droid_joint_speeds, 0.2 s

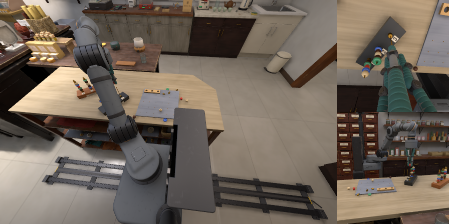R joints 47 13 29 64 -33 105 -53, 371 -468 176, 0 -1 -100, -64 -77 0, 16. Torso joints 677. Camera -53 96 661, 6 -59 -81, -100 -10 0

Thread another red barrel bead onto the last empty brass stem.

[-0.05, 0.06, 0.01, 0.15, 0.10, -0.22, 0.09, 0.94, 0.000]
